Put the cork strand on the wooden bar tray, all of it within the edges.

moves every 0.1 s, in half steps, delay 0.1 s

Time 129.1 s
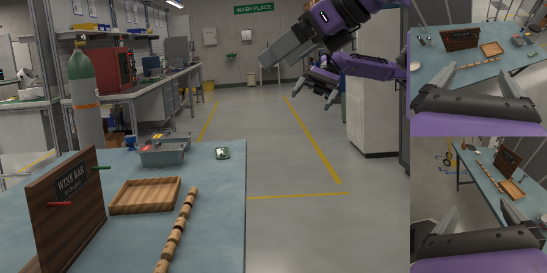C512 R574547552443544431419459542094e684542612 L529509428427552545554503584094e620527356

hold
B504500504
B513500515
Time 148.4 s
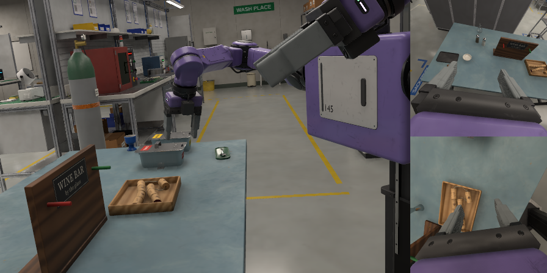C512 R476562538480595523592511536070e531511596 L515509368415552506509503600094e629527348

R501500501500500500500
R501500501
hold
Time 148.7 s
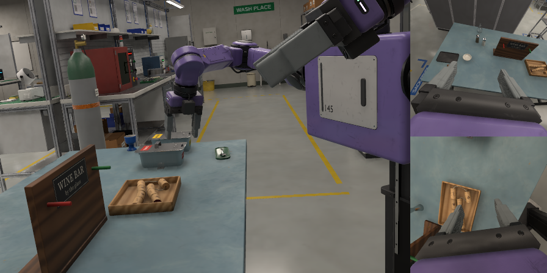C512 R476562538480595523593511536070e532511596 L515509368415552506509503600094e629527348

hold
hold
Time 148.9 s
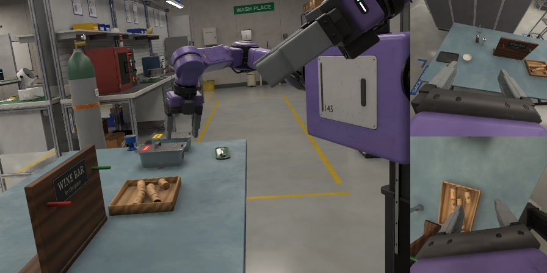C512 R476562538480595523592511536070e532511596 L515509368415552506509503600094e629527348

hold
hold
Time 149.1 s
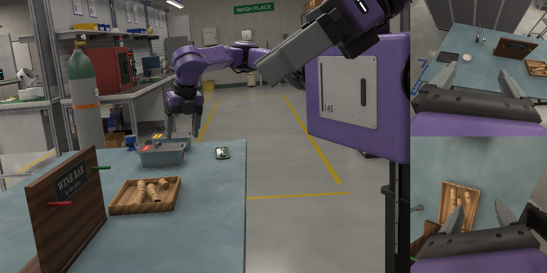C512 R476562538480595523592511536070e532511596 L515509368415552506509503600094e629527348

hold
hold
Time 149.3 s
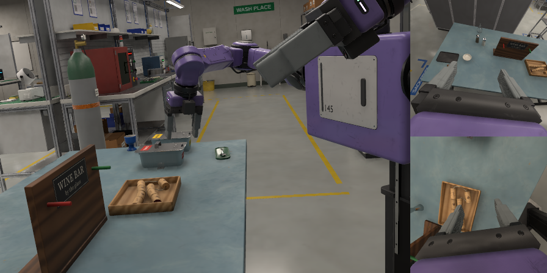C512 R476562538480595523592511536070e532511596 L515509368415552506509503600094e629527348

hold
hold
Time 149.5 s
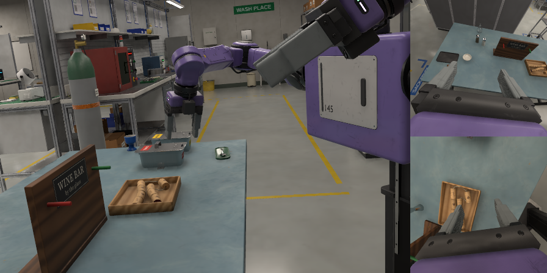C512 R476562538480595523592511536070e532511596 L515509368415552506509503600094e629527348

done
